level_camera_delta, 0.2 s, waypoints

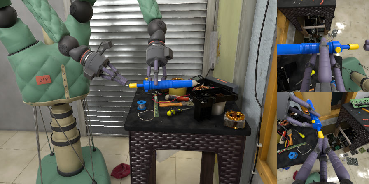R -61 287 839, 83 51 -25, -4 -38 -92, 2. L 57 305 842, -6 74 -67, -90 -32 -28, 42. Camera 495, -1 37 93, 100 3 0

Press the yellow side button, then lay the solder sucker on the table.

R529471511500500500499 L500499500500500500489
